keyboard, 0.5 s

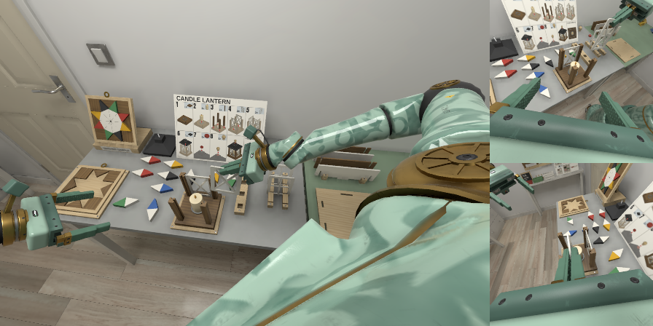R -59 457 369, -85 52 13, 14 -2 99, 2. L -375 460 242, 60 58 56, 68 1 -73, 110. Base. Head -38 49. Camera 1544, 0 76 66, 100 0 0

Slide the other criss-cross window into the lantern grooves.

R> a99 r16 s23 k2 q1 l4 x2
